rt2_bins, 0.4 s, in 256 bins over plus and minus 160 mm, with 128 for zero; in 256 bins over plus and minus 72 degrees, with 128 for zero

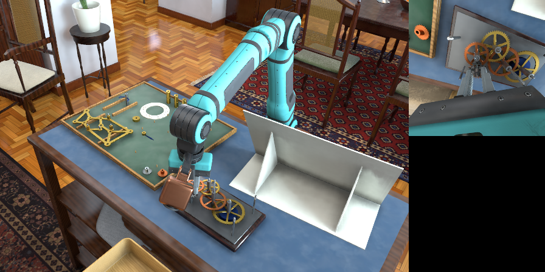R 832 38 79, -1 1 -100, -45 89 1, 19. Base. Camera 1415 455 820, -66 -43 -61, -56 83 3

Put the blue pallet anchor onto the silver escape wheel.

0 119 112 165 127 127 119 210 128 128 128
